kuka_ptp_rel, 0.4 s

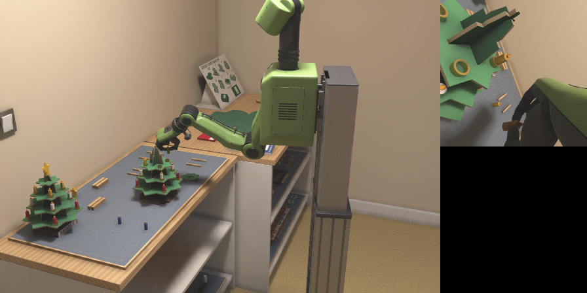R joints 13 20 110 -83 -13, 535 -330 157, 4 -46 -89, 99 10 -1, 1, tips 18 34 106, 19 57 108, 6 44 65, -10 42 58. Torso joints 774. Base. Camera 46 1506 949, 13 -91 -38, -99 -14 -1

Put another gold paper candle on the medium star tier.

PTP_REL {A1 2.23, A2 -8.09, A3 13.03, A4 -12.95, A5 -11.62}
GRIP(0.0)
